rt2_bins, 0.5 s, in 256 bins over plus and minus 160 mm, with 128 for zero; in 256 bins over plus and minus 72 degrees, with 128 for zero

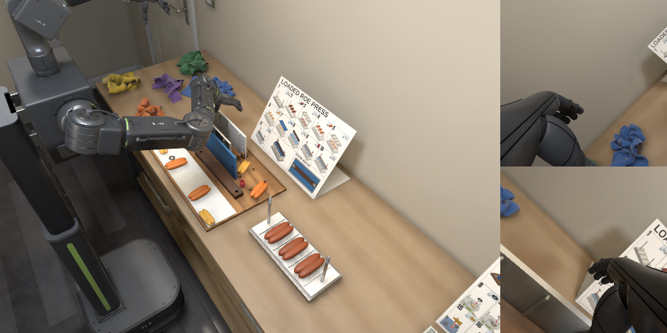R 612 22 146, 0 0 -100, 100 0 0, 81, tips 12 -22 97, 18 100 97, 4 100 99, -11 101 96, -24 97 79. L 511 347 452, 20 -2 -98, -98 9 -20, 81, tips 13 10 103, 18 -89 104, 3 -90 105, -11 -90 102, -24 -88 86. Base. Camera 11 -1053 1082, 39 58 -71, 83 -56 0

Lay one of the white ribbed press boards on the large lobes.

0 128 127 128 128 128 128 0 128 130 130 128 126 130 128 127 128 128 122 130 128 127 129 128 128 128 128 128 128 0 128 128 128 128 128 128 128 128 128 128 128 128 128 128 128 128 128 128
